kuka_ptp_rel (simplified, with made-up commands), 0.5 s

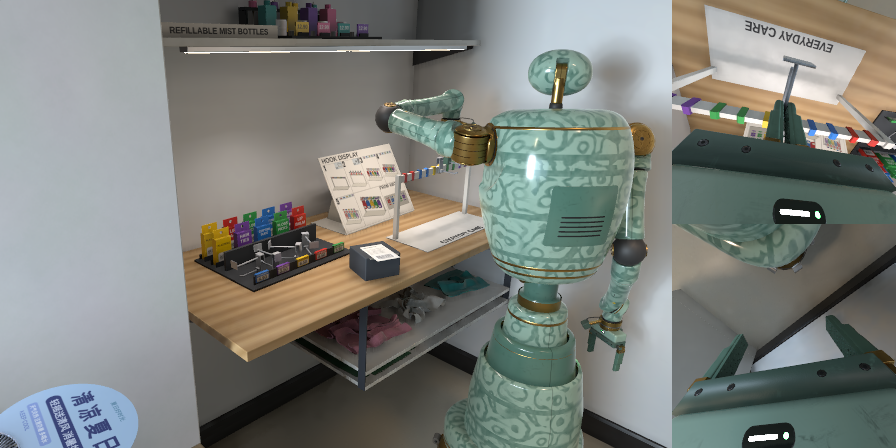R joints -17 -4 23 61 21 -43 60, 87 -311 467, 0 0 -100, 98 18 0, 110. L joints 106 42 -88 108 139 -118 144, 453 180 1085, 0 0 -100, -61 79 0, 4. Torso joints 339. Base. Camera -1395 764 1500, 94 -9 -33, -9 -100 1

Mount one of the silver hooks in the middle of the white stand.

L: PTP_REL {A1 -2.74, A2 0.71, A3 0.07, A4 -0.19, A5 -4.89, A6 1.23, A7 -1.91}
L: GRIP(0.0)
